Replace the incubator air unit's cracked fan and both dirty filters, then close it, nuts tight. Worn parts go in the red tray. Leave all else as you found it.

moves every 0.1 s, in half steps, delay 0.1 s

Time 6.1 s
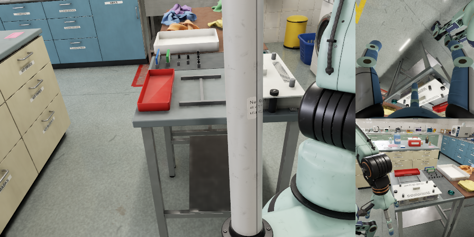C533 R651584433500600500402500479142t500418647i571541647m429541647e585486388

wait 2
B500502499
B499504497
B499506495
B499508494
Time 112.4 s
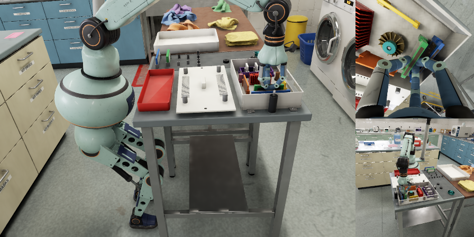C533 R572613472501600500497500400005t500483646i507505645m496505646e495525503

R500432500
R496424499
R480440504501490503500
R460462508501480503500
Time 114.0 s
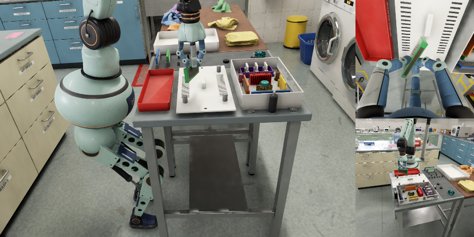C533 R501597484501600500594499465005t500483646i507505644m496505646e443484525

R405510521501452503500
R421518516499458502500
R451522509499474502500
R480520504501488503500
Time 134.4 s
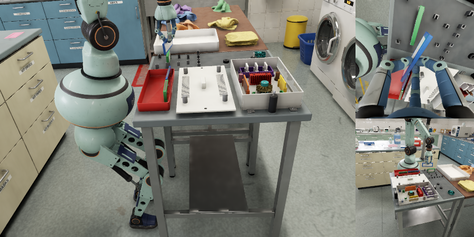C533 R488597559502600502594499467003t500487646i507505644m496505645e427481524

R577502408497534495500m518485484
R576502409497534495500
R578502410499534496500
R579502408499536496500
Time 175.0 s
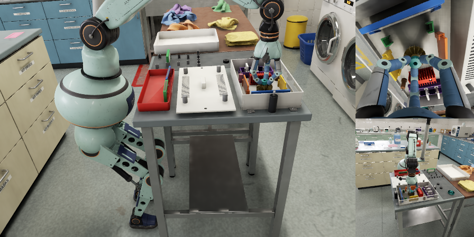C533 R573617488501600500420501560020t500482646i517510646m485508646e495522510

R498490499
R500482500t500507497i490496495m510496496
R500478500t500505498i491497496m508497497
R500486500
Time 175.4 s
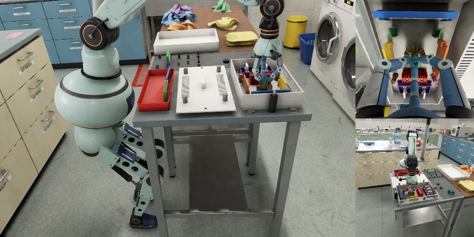C533 R573613488501600500414501552021t500483646i517511646m484508646e494521511

hold
R500500500m509496496
hold
R500498500
R494490498500502500500
R484484499500506500500
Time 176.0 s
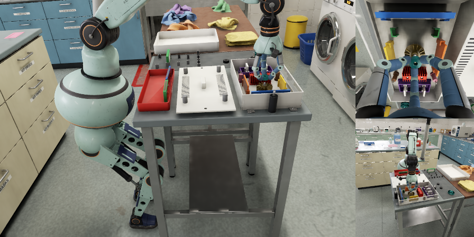C533 R573612488501600500415501552021t500483646i517511646m484508646e493520511

R459482497500518500500
R433482492500532500500
R408488491502542501500
R396498491501548503500
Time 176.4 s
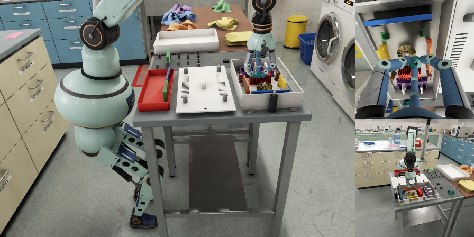C533 R559609486502600500428501570021t500483646i517511646m484508646e484508512

R390500489499550502500
R388502488499552502500t500507497i490495496m511495495
R396506491501548503500i489495495m513495494
R404514491501544503500t500508496i488494494
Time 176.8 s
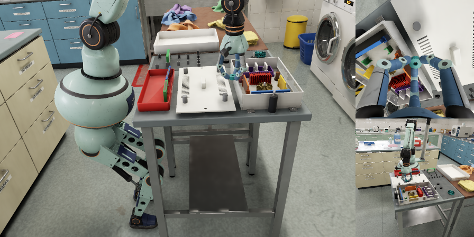C533 R535610483501600500459500591021t500483646i517511646m484508646e470497513

R430526494499532502500
R459536497499520502500
R482542498t501506498i489495496m511495495
R496542499t501504498i491497496m509496495
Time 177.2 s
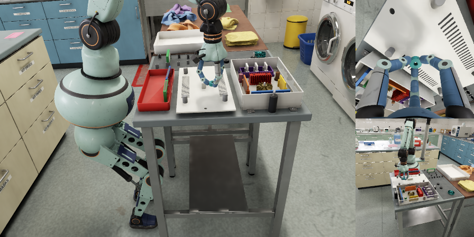C533 R524616482501600500476500597020t500483645i517511646m484509646e468496513

R500534500
R500524500500500500500m509496496
R500512500
hold
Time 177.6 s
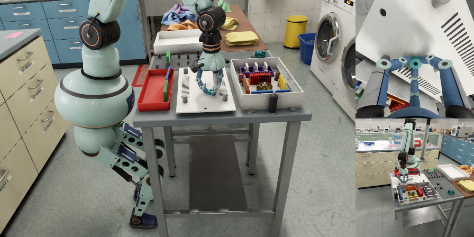C533 R524622482500600500476500597021t500483645i517511646m484508646e471498511

Rt501506498i490496496m511496496
Rt501507497i489495495m512495495
Rt500505498i491496496m509496496
R500500500t500502499i497499499m503499499
Rt500499500i501501500m499501500
Rt500496500i503502500m497502500
Rt500495500i504503500m495503500
Rm496502500
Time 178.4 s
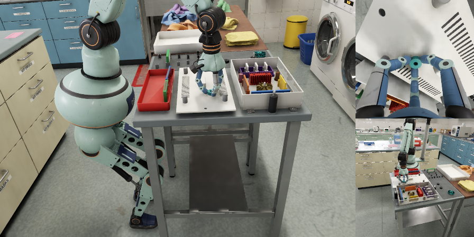C533 R524622482500600500476500597027t500479646i519512646m482510646e471498511

Ri503502500
Rt500499500m498501500
hold
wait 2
R500488500
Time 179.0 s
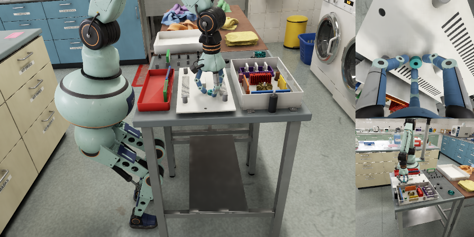C533 R524622482500600500476500597033t500477646i522514646m479512646e471498511

R503472499
R508450501500502500500t500498500i499499500m499501500
R520436503500504500500t500492501i505502501m494504501
R547444505500508500500t500481501i515507501m485509501
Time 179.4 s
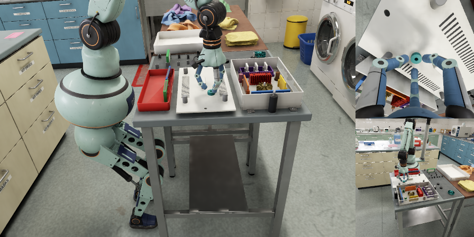C533 R526612482501600500477500597036t500475646i522514646m477513646e466495514

R576458506500512500500
R598478509500516500500m490506500
R613494510500518500500
R616500511500518500500
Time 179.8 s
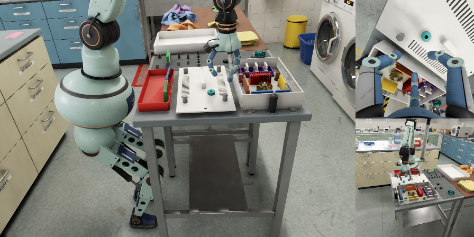C533 R546606484500600500488500599067t500458647i536521647m464520647e476501513

R616504511501518498500
R604512509501518498500
R588522508501514498500
R557536506499508497500
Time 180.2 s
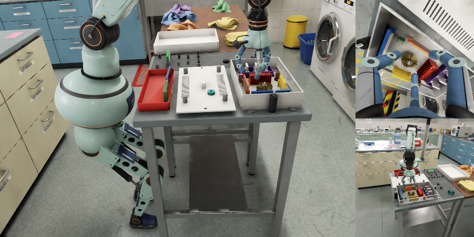C533 R567608487500600500500500600068t500458647i537521647m464521647e491517511

R527546502499504497500
R508548501501502498500
R502544501t500505500i495497500m505498500
R500534500
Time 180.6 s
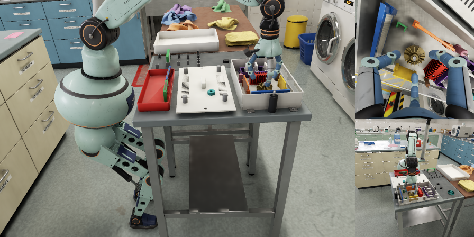C533 R573618487501600500503500600067t500459647i536521647m464521647e496523510

R498528499t500505500m505497500
Rt500505500i495497500m505497500
R500504500t500505500i495497500m505497500
Rt500505500i495497500m505497500
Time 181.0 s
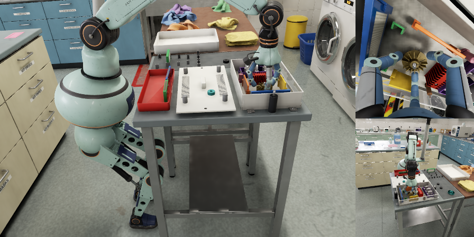C533 R573622487501600500503500600054t500465647i530518647m470518647e496524510

Rt500502499i497498499m503498499
Rt500506498i493496497m507496497
R500500500t500510497i488493496m512493496
Rt500511497i487492495m513492495
Ri487493496
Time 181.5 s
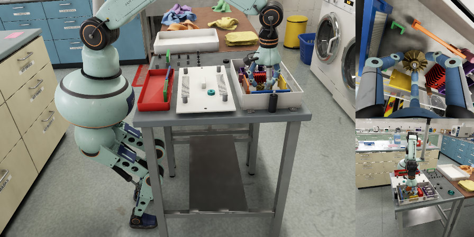C533 R573622487501600500503500600051t500466647i529517646m471517646e496524510

hold
Rm512493496
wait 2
R500488500
R500474500
R500454500
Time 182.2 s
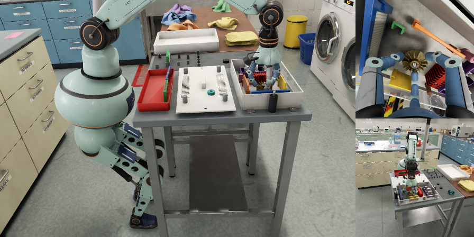C533 R573620487501600500503500600051t500466647i529517646m471517646e496523510

R498440499
R490440499500504500500
R475450498500508500500
R444464496500516500500
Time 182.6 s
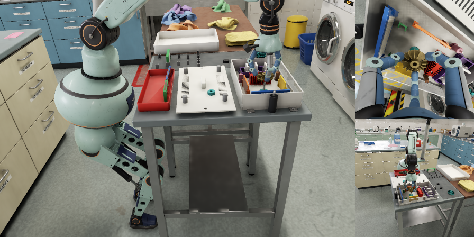C533 R571608487501600500505500600051t500466647i529517646m471517646e491516511

R414476493500526500500
R393488492501532503500
R387496492501534503500
R385500491499534502500
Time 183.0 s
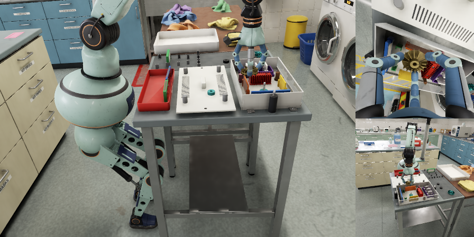C533 R548604485501600500529499596051t500466647i529517646m471517646e476501513

R383500491499534502500
R380498492501536503500
R385498491501536503500
R385500491499534502500
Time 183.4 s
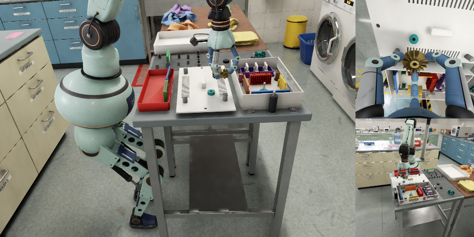C533 R526604483501600500551499586051t500466647i529517646m471517646e460491517

R383500491499534502500
R380500492501536503500
R383500491501536503500
R386500489499534502500
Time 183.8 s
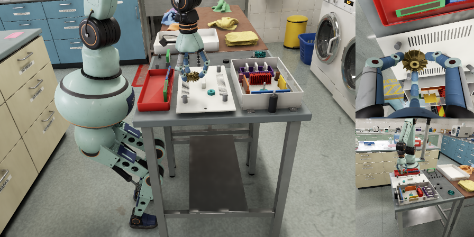C533 R500604481502600501572499569051t500466647i529517646m471517646e445485522

R387500490499534502500
R399508492501530503500
R416516493501526504500
R447522495499516504500
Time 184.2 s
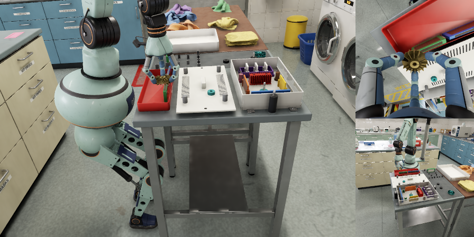C533 R474606478501600501588499548051t500466647i529517646m471517646e437483528

R475522498499506502500
R492514499499502502500
hold
hold
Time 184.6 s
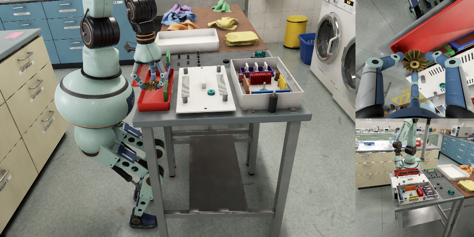C533 R471609478500600500589500545051t500466647i529517646m471517646e438483527

hold
hold
hold
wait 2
R501510498
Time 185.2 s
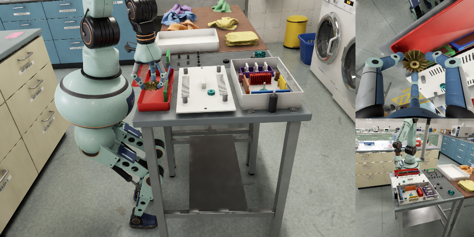C533 R471609478500600500589500545051t500466647i529517646m471517646e438483527

R501522496
R504540495
R501554496
R500550500
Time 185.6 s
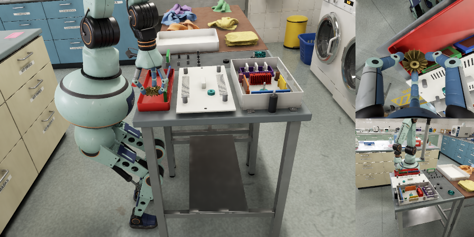C533 R471617477500600500589500545051t500466647i529517646m471517646e444485520

R499540502
R499530502
R500520500
R500508500
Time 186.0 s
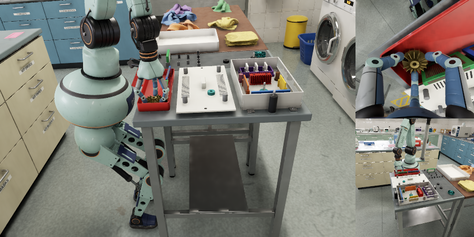C533 R471625477500600500589500545051t500466647i529517646m471517646e449487515

R500502500
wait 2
R500502500
R500504500
R500504500
hold
Rm511492497
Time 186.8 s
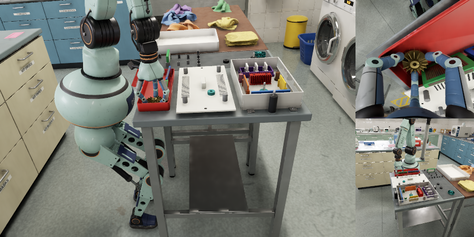C533 R471625477500600500589500545052t500466646i530517646m470517646e449487514

hold
Rt500508497i490495497m508494497
Rt500503499i497498499m503498499
R500502500t500499500i501500500m499501500
Rt500497500i503501500m498502500
Rt500495500i504502500m496502500
hold
Ri503502500m497501500
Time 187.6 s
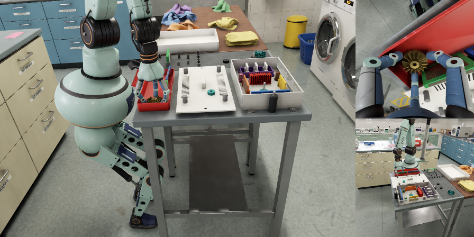C533 R471625477500600500589500545060t500461646i533519646m467519646e449487514

hold
Rm499501500
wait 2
R500488500
R500472500
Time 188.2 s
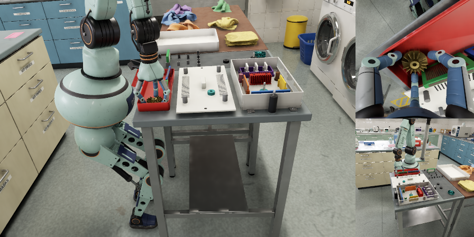C533 R471624477500600500589500545063t500460646i535520646m466520646e449487515

R498448499
R500432500
R510436508500502500500
R523448518500504500500t500496500i503502500m496502500
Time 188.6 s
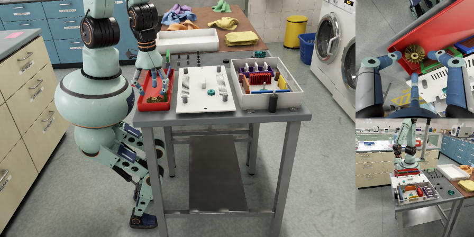C533 R473610478500600500590500544063t500460646i535520646m466520646e440483525

R547468537502510501500
R568482554502518501500i503502500
R584492566500520500500
R592498573501522498500
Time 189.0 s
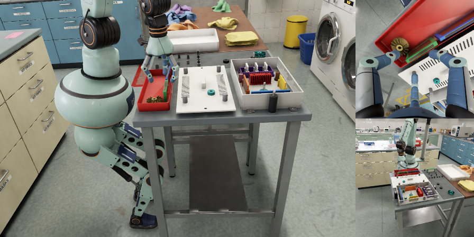C533 R486606489500600499594500534071t500457646i537522646m462522646e437483528

R591502575501522498500
R593504575503522499500
R593502575503522499500
R595502576501524498500
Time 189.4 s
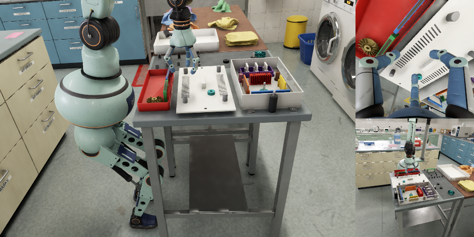C533 R505606506500600500598500518071t500457646i538522646m462522646e445485526

R593504575501524498500
R593504575503522497500
R595502576503522497500
R591502575501522498500
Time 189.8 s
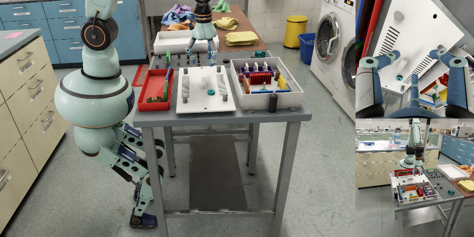C533 R525606523500600500600500500071t500457646i538522646m462522646e458489527

R593504575501522498500
R593504575503522499500
R594504573503522499500
R592504573501522496500
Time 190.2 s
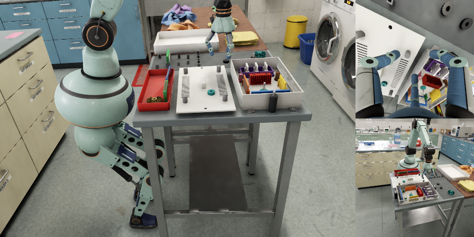C533 R545606539500600500599500483071t500457646i538522646m462522646e472497532

R593504575501524496500
R593504575503524499500
R595504576503522499500
R593504575501522498500
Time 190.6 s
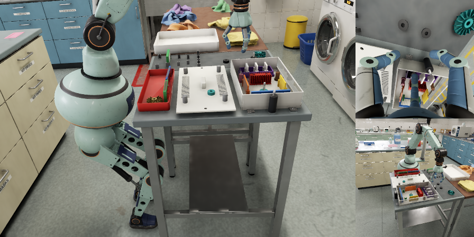C533 R565607556501600500594500466071t500457646i538522646m462522646e487510539

R593504575501522498500
R593504575501522498500
R584512566501520498500
R569520552501516498500
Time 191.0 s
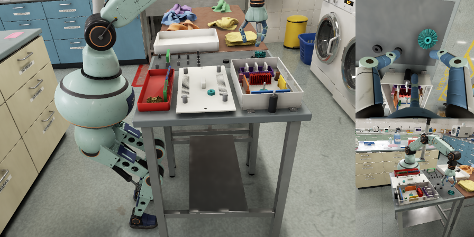C533 R585608573501600500587499451071t500457646i538522646m462522646e501533549

R542524533501510498500
R518524515
R507514504
R502506501501500498500
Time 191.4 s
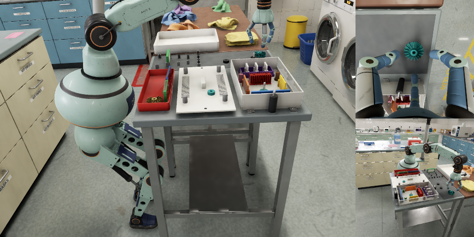C533 R590612577501600500585499447071t500457646i538522646m462522646e506547552

hold
hold
hold
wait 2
R500510500
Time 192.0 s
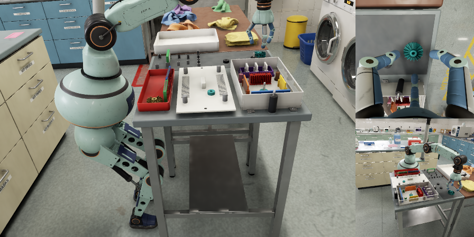C533 R590612577502600500585499447071t500457646i538522646m462522646e506546552

R499522502
R497530501501500503500
R497534501
R499534502
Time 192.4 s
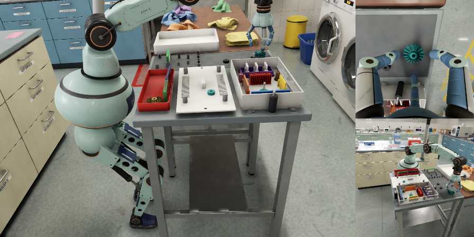C533 R590617578501600501585500447071t500457646i538522646m462522646e506548552

R500532500t500504500i496498500m504498500
R500528500
R500520500t500505500i496498500
R500512500t500504500i496498500m504498500
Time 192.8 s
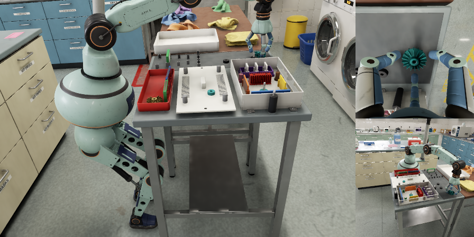C533 R590624578501600501585500447065t500460646i535520646m465520646e507550552

Rt500504500i496497500m504498500
Rt500504500i496497500m504498500
Rt500504500i496497500m504498500
Rt500504500i496498500m504498500
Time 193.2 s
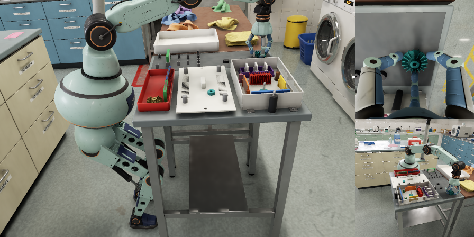C533 R590625578501600501585500447056t500464646i531518647m469518646e507550552

Rt500502500m502498500
Rt500505499i492496498m507495498
Rt500509497i488493496m512493496
Rt500510497i487493495m513493496
Ri488493496
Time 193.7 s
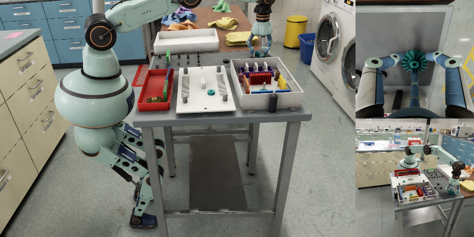C533 R590625578501600501585500447052t500466646i529517646m470518646e507550552

hold
hold
R500488500
R500472500
R499448497
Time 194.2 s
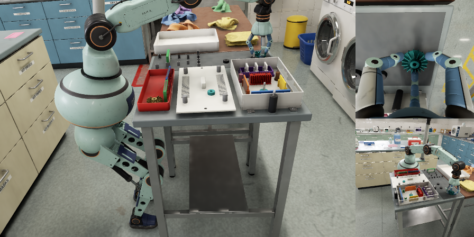C533 R590623578501600501585500447052t500466646i529517646m470518646e507549552

R500428494
R496428475
R490440454
R485458425
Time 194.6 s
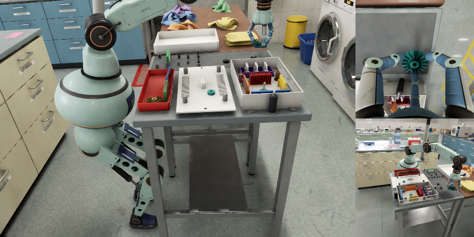C533 R589607572501600501585500447052t500466646i529517646m470518646e504540549

R481478405
R477490391
R478498389
R476500387
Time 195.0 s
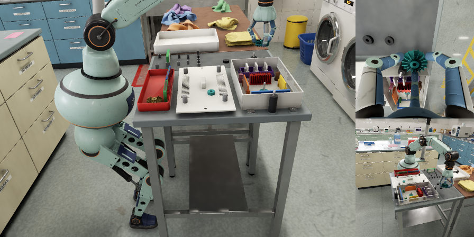C533 R585604549501600501585500447052t500466646i529517646m470518646e499526537

R478500389
R476500387
R478500389
R478500389
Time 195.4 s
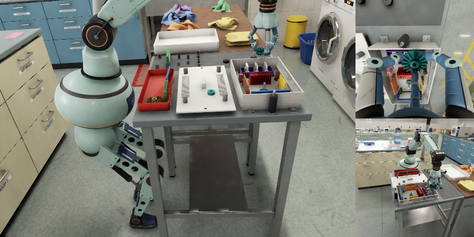C533 R580604527501600501585500447052t500466646i529517646m470518646e496520526

R478500389
R478500389
R479502392498500499500
R480510403
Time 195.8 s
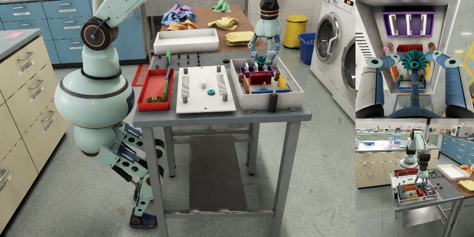C533 R576605503501600501585500447052t500466646i529517646m470518646e493518516

R482518420
R489522450
R497520478
R500514494
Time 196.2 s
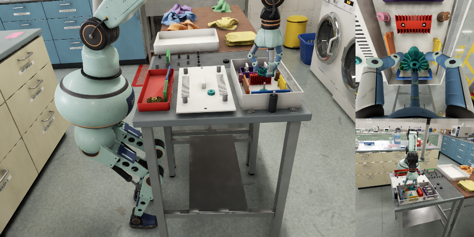C533 R573608488501600501585499447052t500466646i529517646m470518646e493519510

hold
hold
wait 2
Rm511492496
hold
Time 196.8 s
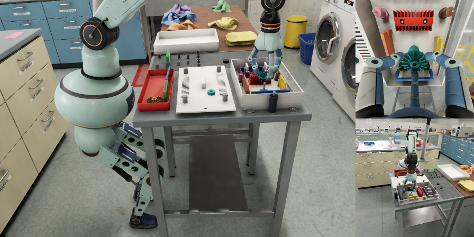C533 R573610487501600500585499447052t500466646i529517646m470517646e493520510

hold
R499510502
R497520501
R497524501
R500522500
